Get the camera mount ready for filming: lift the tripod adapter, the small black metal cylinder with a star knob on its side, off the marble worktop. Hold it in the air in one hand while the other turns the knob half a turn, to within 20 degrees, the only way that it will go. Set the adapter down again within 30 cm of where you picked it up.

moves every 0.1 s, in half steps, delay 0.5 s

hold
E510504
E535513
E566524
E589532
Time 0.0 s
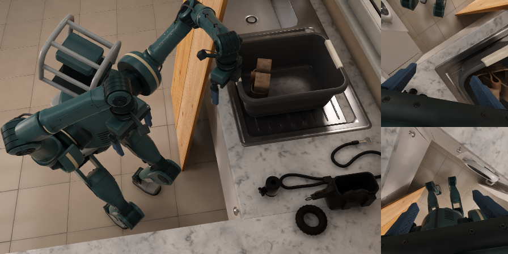C556 R446719387499600500440500420110e378692373 L515739442501600500560500580110e489709509

E592533
E573526
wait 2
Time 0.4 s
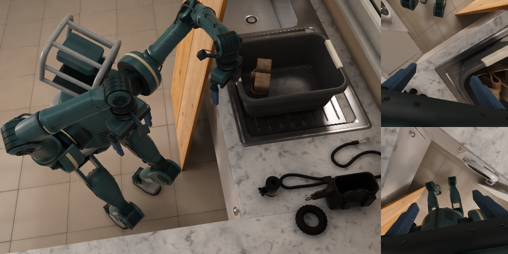C556 R446719387500600500440500420110e378692373 L515739442501600500560499580110e489709509

hold
hold
hold
hold
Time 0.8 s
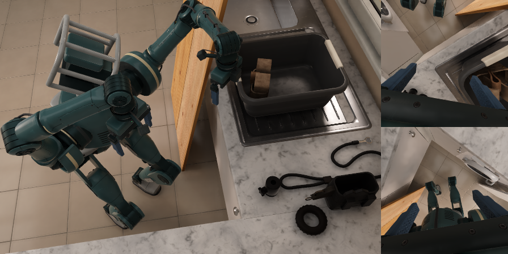C556 R446719387500600500440500420110e378692373 L515739442501600500560499580110e489709509

hold
R500498500 L500498500
R500490500e500490500 L500490500e500490500
R500480500e500480500 L500480500e500480500
R500470500e500468500 L500470500e500468500
R500460500e500462500 L500460500e500462500
R500452500e502458502 L500452500e498456498
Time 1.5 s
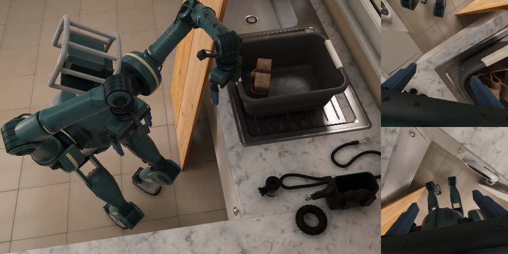C556 R446719387500600500440500420110e378692373 L515739442501600500560499580110e489709508

R500450500e504458503 L500450500e499456496
R500454500e502458500 L500454500e498458498
R500460500e500460500 L500460500e500458500
R500460500e500460500 L500460500e500458500
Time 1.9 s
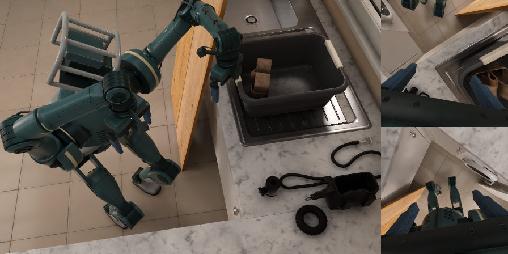C556 R446715387500600500440500420110e378688373 L515735442501600500560499580110e489705508

R500458500e500460500 L500458500e500458500
R500460500e500458500 L500460500e500460500
R500460500e500458500 L500460500e500460500
R500462500e498458500 L500462500e502460500
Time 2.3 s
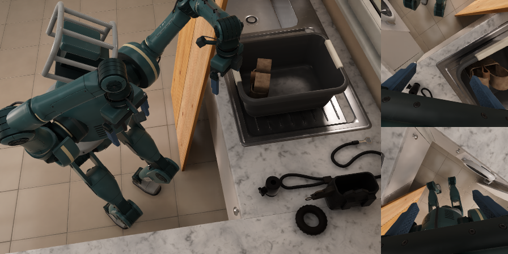C556 R446703387500600500440500420110e378677374 L515724442501600500560499580110e489694508

R500460500e500458500 L500460500e500458500
R500458500e500460500 L500458500e500458500
R500458500e500460500 L500458500e500458500
R500460500e500460500 L500460500e500460500
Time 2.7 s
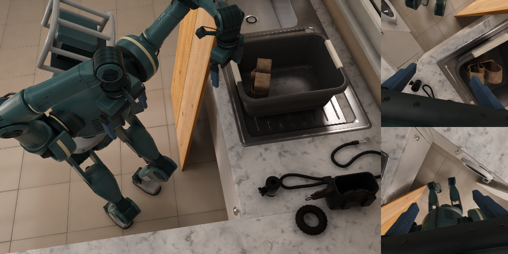C556 R446696387500600500440500420110e378670374 L515716442501600500560499580110e489687508

R500462500e500460500 L500462500e502462500
R500458500e500460500 L500458500e500460500
R500460500e500460500 L500460500e500460500
R500462500e500460500 L500462500e500460500
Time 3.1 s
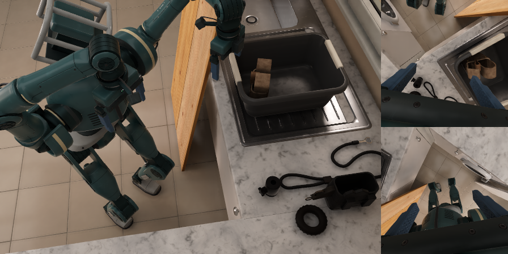C556 R446685387500600500440500420110e378659374 L515706442501600500560500580110e489676508

R500464500e498460498 L500464500e502462502
R500468500e497458495 L500470500e503462505
R500480500e496470497 L500480500e503472505
R500492500 Le500488502
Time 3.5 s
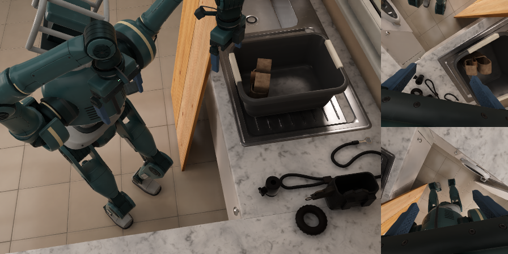C556 R446678387500600500440500420110e378653374 L515698442501600500560500580110e489670508

hold
hold
hold
R509512495505508495500e497506479 L492514509499506496500
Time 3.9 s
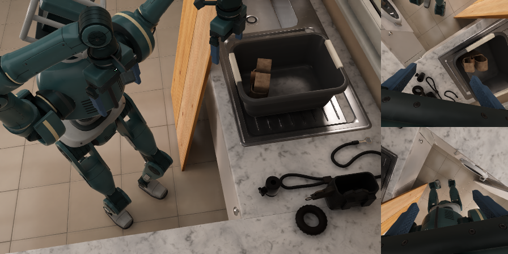C556 R446670387500600500440500420110e378642373 L515690442501600500560500580110e489660509

R522530492510518488500e495516459 L484534524499514492500
R533550485517528483500e490528437 L472552546501522492500
R542560481522536477500e488538427 L464564567503528494500
R546562481526540478500e486542429 L460568580500532498500
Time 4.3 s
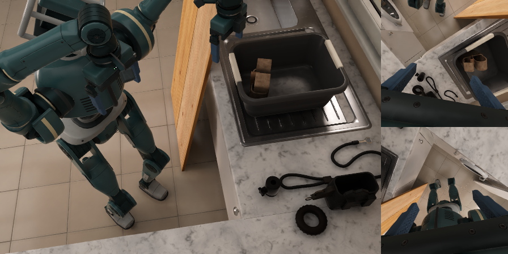C556 R446669387500600500440500420110e378642373 L515690442501600500560500580110e489660509

R543560483528540478500 L461568585496534499500
R541558485529540483500 L463572583490534500500
R539556486529538485500 L467578574486534500500
R539554486529538487500 L469588560482536501500
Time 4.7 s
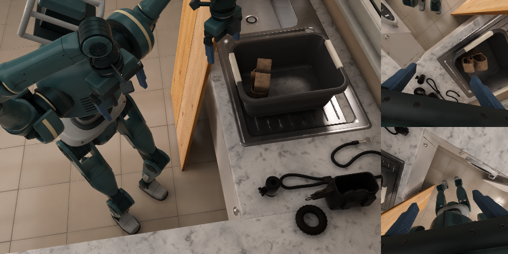C556 R451677385510599509429513431110e376648361 L511698449506600500569496572110e489666522

R537550486530538489500 L472594544475536502500
R535548486530536489500 L476602522471536503500
R533546487530534491500e494536466 L479608505467536504500e453668528
R531542487530532493500 L482610489465536502500
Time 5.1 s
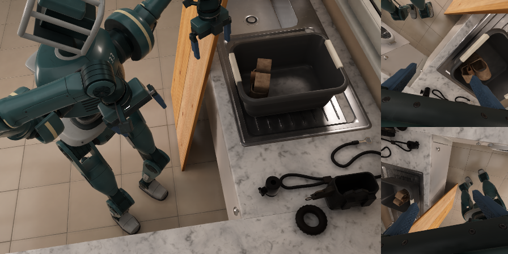C556 R460690381529593523415536461110e372655351 L503713467507600493585498553110e489688543

R528540489529532495460 L484608477464534500500
R528540491529530495460 L486604463464532496500
R526538490529530495460 L488602451463530492500
R526538488529528497460 L490596439464528486500e427574489
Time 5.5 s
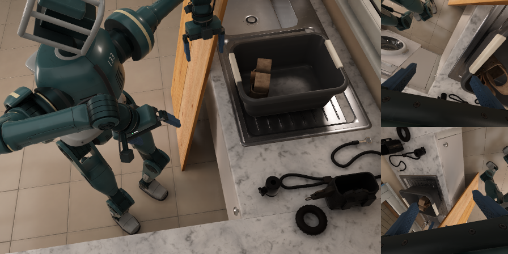C556 R468701378545584532413549495110e370662344 L498735475501596472596507527110e482724554

R524536490529528497460 L491590432465524480500
R526536490531528497467 L493582424468520472500
R526536490531528499500 L496574414469516466482
R524536490531526499500 L500564405474512463500
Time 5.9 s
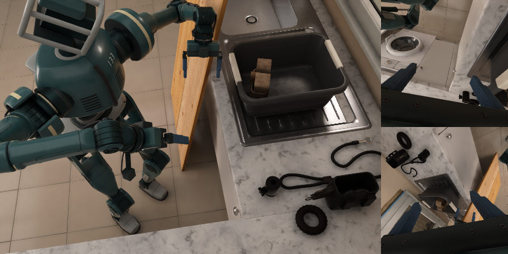C556 R475710376556574538417550526091e370667339 L494758469492585449600510500110e465751554

R524536490533526499500 L501554399480508460500
R524536490533526499500 L503542397491506458500e501560435
R524534490531524499500 L508532396497504457500e508564418
R522534492531524499500 L512522393505504458500e521562400
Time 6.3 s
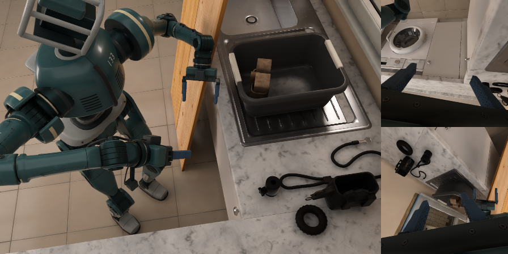C556 R480717374565565540425544550060e371671337 L492776456492573432598494483110e456761551

R522532490533524499500 L517514391515502462500e534554384
R522534490533524499500 L525502393524504466500e553538367
R524534490533524499500 L534494396532506469500e569520358
R522534490532522501500 L543484402540510470500e587496350
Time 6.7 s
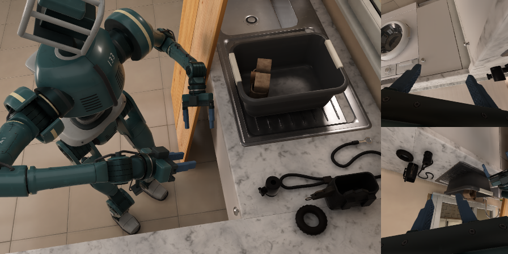C556 R486725371574553541439527575045e374678333 L491789432508562422589460477092e453776536

R522532488531522499500 L550476411546514471500e594470352
R522532490531522499500 L560466421551518472500e598442356
R520532491531520499500 L570462433555522475500e590422367
R518528491527518498500 L581456443557526475500
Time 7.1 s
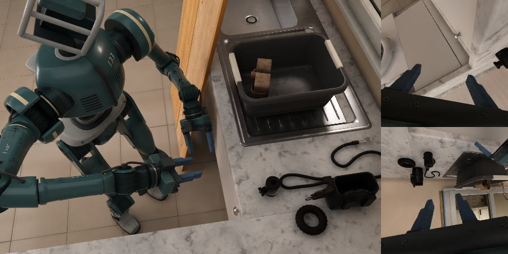C556 R491733369582543538454507589045e377686330 L495791409523567429574441468092e463785508

R516528491524516500500 L587452452559530476500
R516524491524514500500 L594450461559534476500
R514524492523512498500 L597452468557538473500
R511522494519512497500 L595456476553538475500
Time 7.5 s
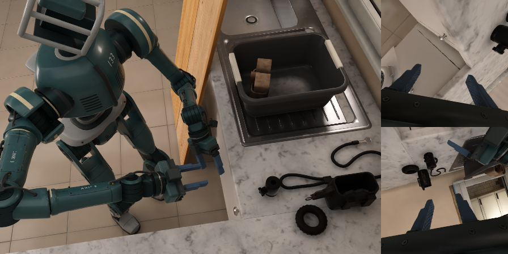C556 R496740367587535534469485594045e380697327 L506785390532582452556443439092e482774477

R511516494514510498500 L586462482544536477500
R509510495510506500500 L569470489534528481500
R505508497508504499500 L548480494521520485500
L525490496510510491500
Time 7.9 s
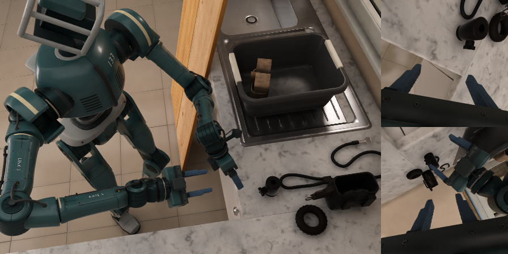C556 R499745365591529530479469593045e381705326 L522777380539590479533466412092e492756460

L509498497
hold
hold
hold
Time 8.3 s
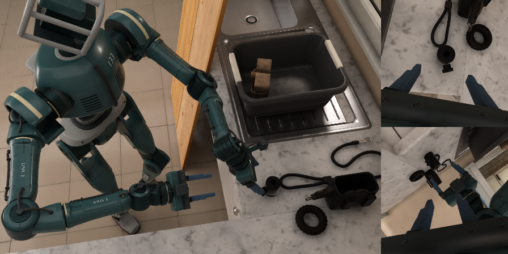C556 R501748363593525527485459590045e381714325 L540769376551586499505496400092e495737447

hold
L510520504
L521540506500498500500
L531554507500496500500
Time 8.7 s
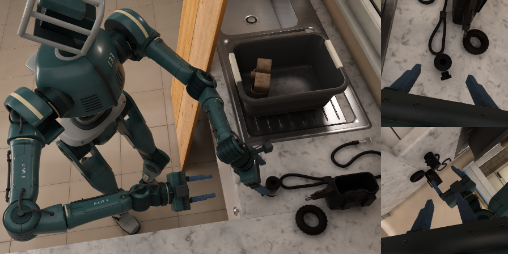C556 R501749363593524526486457589045e381715325 L544768375554584500500500400092e494735446

L534554504
L532554501
L531548499498500500460
L524536500498500500460
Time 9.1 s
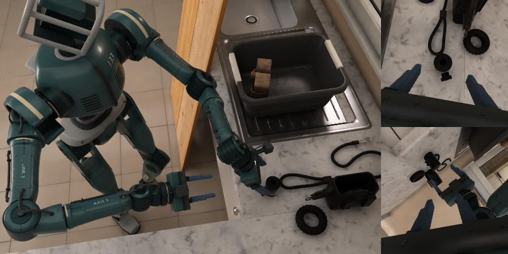C556 R501749363593524526486457589045e381715325 L545771376554584501501500400092e494735446

L516522501500500500460
L508510501500500500460
L502502500500500500460
L500500500500500500460
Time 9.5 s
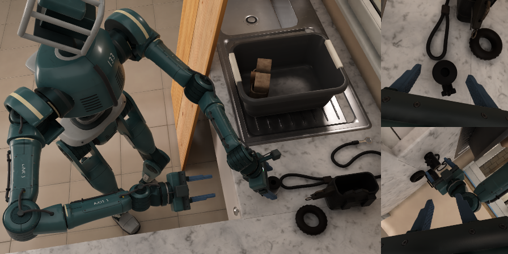C556 R501749363593524526486457589045e381715325 L553783377554584501502500400091e492737444

L500500500500500500460
L500500500500500500490
L500500500500500500490
L500500500500500500490
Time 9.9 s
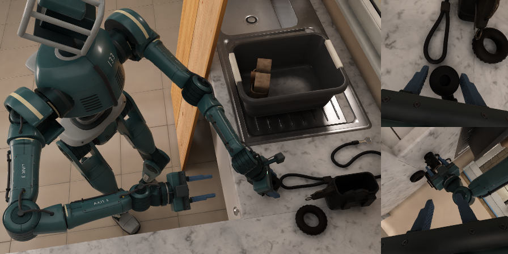C556 R501749363593524526486457589045e381715325 L555787377554584501502500400055e491736442

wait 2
R510502502 L498476500
R523506506 L496452499498500502500
R542512513 L492432497497506508500
R558514518 L487428496496514513500
R572518520 L477426492494522521500
R579522524 L471432493494526525500
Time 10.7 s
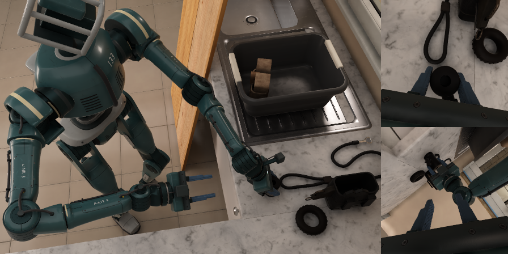C556 R501749363593524526486457589045e381715325 L555787377554584501502500400048e490736442

R569520522 L473444491494524523500
R554514517 L481460495495518517500
R529508507 L489476496498510510500
R510502502498502500500 L496492499499504504500
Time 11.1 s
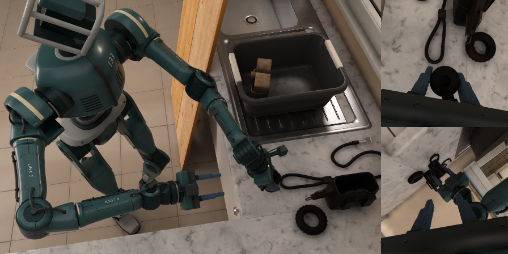C556 R512752366593524526486457589045e394719329 L553772376548588495495497400048e495732446

hold
hold
R513498506 L500498500
R528496513
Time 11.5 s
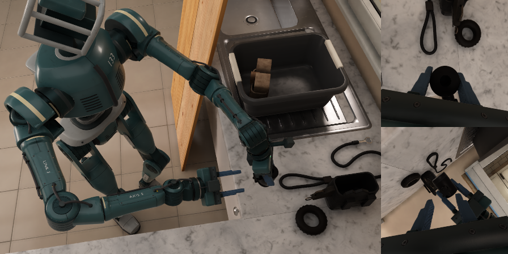C556 R526756370593524527486457589045e405723335 L548762375532594486481492402048e497728447

R537496519
R538498517
R531502511
R519504507
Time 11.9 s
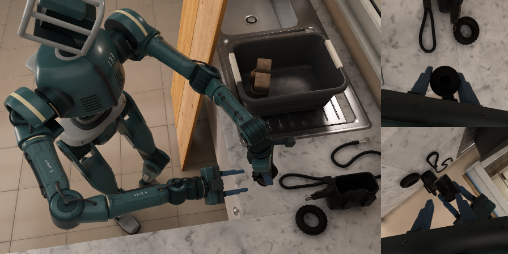C556 R526756370594524526487458590045e406722335 L548762375531594486480492402048e497728447

R510502504
hold
hold
R498500500500500500460
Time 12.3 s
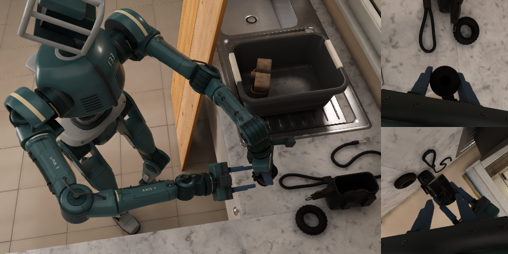C556 R534755373594524526486458589045e413722340 L548761375531594486480492402048e497728447

R498500500500500500460
R500500500500500500460
hold
hold
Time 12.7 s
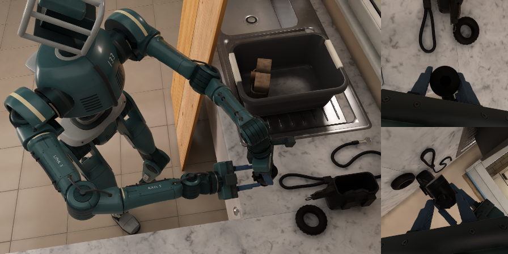C556 R536755374594524526486457589045e414723341 L548761375531594486480492402048e497728447

R500500500500500500460
R500500500500500500466
hold
hold
hold
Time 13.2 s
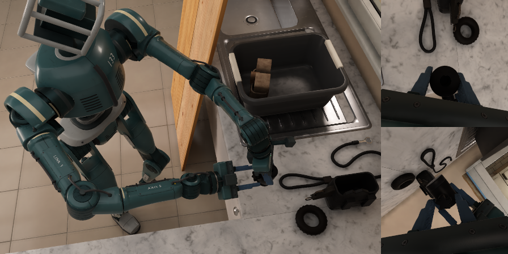C556 R536755374594524526487457589034e414723341 L548761375531594486480492402048e497728447

R500498502490496498500
R500498502473492493500
R500500502452486486500
R500500502430480480500
R500500502419478476500
R500498500415476475500
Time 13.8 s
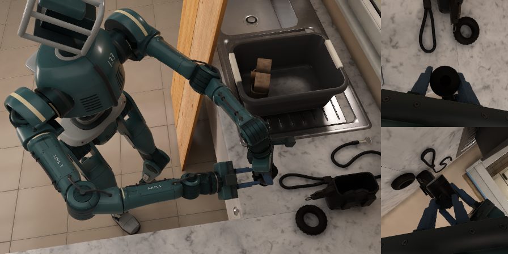C556 R536755374594524525486458590030e414722341 L548761375531594486480492402048e497727447

R498500500413476475500
R500498500413478475500
R500498500415478475500
R500498500415478477500
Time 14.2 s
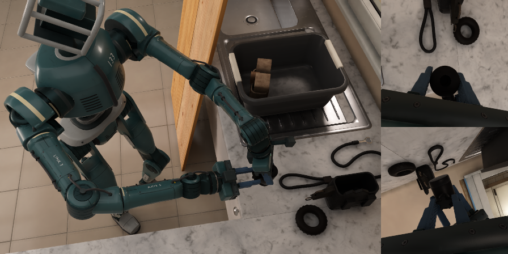C556 R536755374594524526474500596030e415721341 L548761375531594486481492402048e497727447

R500498500415476477500
R500498500415476475500
R500498500415476475500
R500496500415478475500
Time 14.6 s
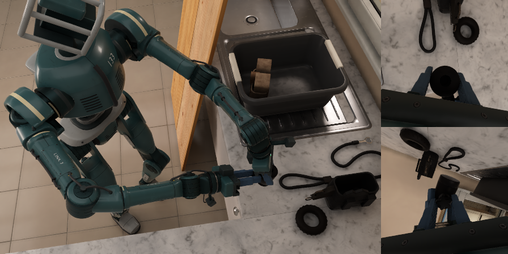C556 R536756374594524525465563570030e416718342 L548761374531594486480492402048e497727447

R500496500413478475500
R502496502413478475500
R502496500417478476500
R500496500423478477500
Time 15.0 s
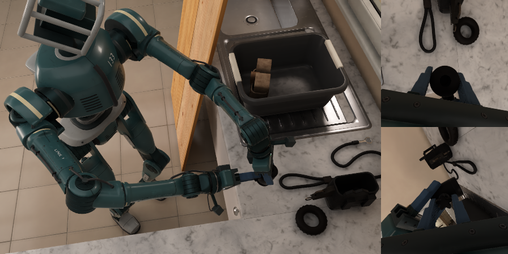C556 R536756374594524526472596510030e418711344 L548761374531594486481491402048e497727447

R500496500436482481500
R500496500454488486500
R502496502473492489500
hold
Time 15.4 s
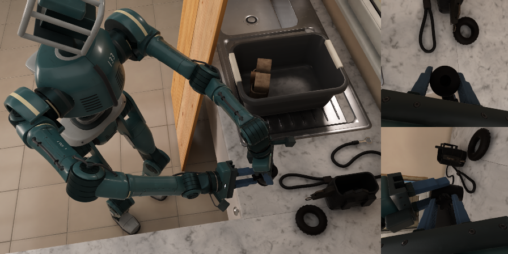C556 R536756374594525525492584446030e422702349 L548761375531594486480491402048e497727447

R500498500498498498500
hold
hold
R500496502500500498515
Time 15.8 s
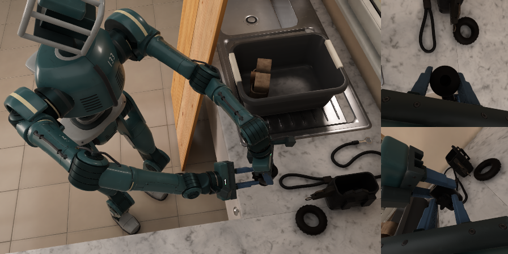C556 R536756374593525525508554416030e424698352 L548761375531594485480491402048e497727447

hold
hold
R498506500502500500500
R485500495
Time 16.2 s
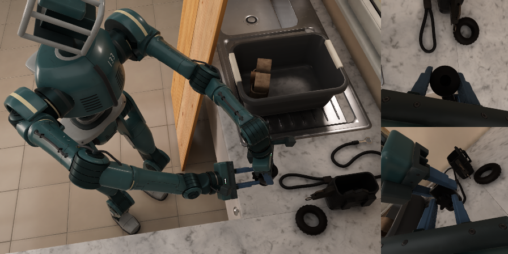C556 R536756374593525526510551415030e424698352 L548761375531594486481491402048e497727447

R460492487e466492464
R431482478e435484440 L504506501501496496500
R407476474e421474438 L510522502504490490500
R397472472e414460447 L519544505507482483500
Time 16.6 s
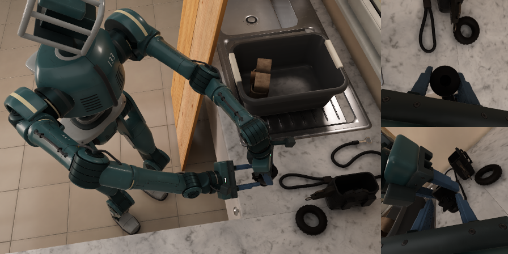C556 R536755374594524526510551415045e424698352 L548762375531594486480492402048e497728447

R395474472e410458456 L529560509509474473500
R407478474e417466465 L529570511507474473500
R430484482 L521570506504480478500
R459490491 L513562504502486486500
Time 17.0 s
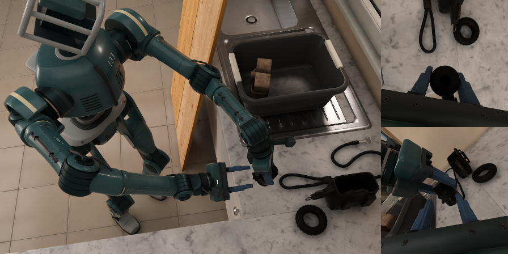C556 R525753371594524525510552415045e412694342 L548763375533593487482492402048e497728447

R482496497 L506550503
L502534500
L500520500
L498510500
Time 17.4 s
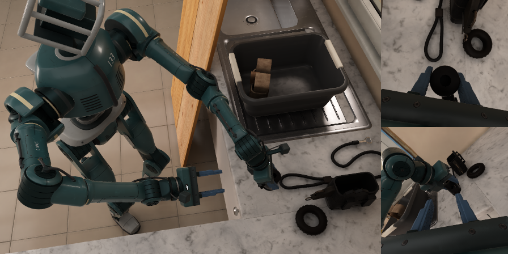C556 R505747365594524525510551415045e395687335 L554776376550586498498499400048e493734444

hold
hold
hold
hold
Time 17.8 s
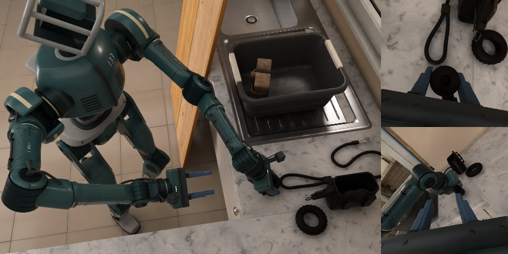C556 R501746364594524526510551415045e393686334 L555786377554584501502500400048e490736442

L500504500502500500516
hold
R500500498
L500498500
L498494500498500500516
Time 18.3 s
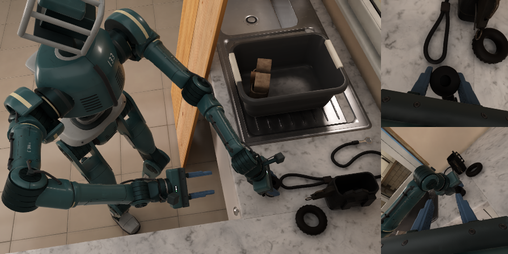C556 R501746364594524526510551415045e393686334 L555787377554584501502500400048e490737442

L490484500
L482470501
L468450499
L458436499502500502500
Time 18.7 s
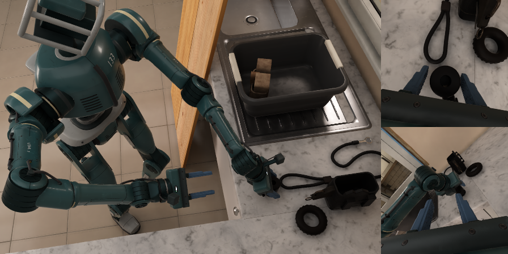C556 R501746364594524526510551415045e393686334 L555787377554584502502501400064e490736442

L454434498
L460438499
L472454499
L482470499500500500500
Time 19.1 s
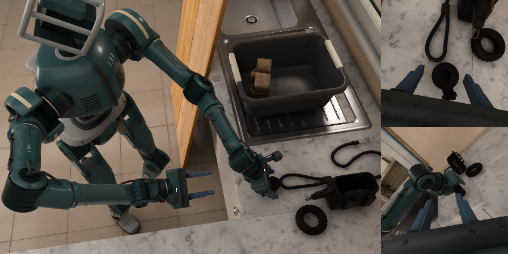C556 R501746364594524526510551415045e393686334 L551780377555584501502500400080e492738445

L490486500
hold
hold
hold
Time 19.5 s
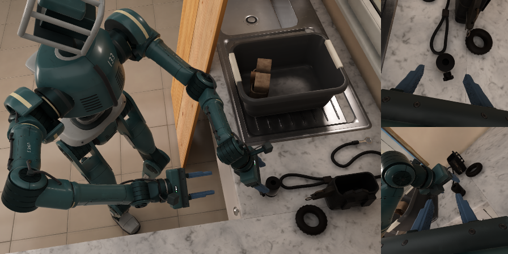C556 R501746364594524526510551415045e393687334 L543768376554584501502500400080e494736447

hold
hold
hold
hold
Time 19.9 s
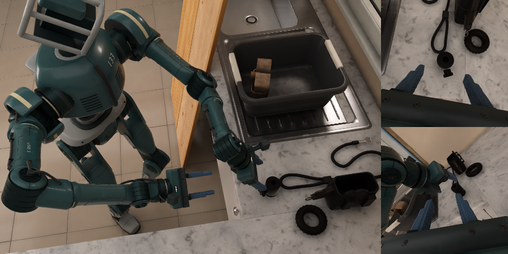C556 R501746364594524526510551415045e393686334 L541766377554584501502500400080e494736447

hold
hold
hold
hold
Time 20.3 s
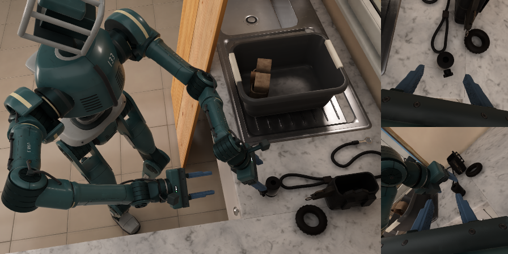C556 R501746364594524526510551415045e393686334 L541766377554584501502500400080e494736447

hold
hold
hold
hold
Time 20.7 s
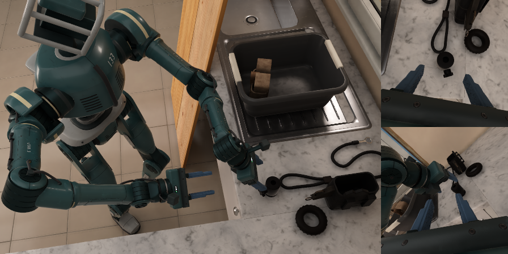C556 R501746364594524526510551415045e393686334 L541766377554584501502500400080e494736447

done
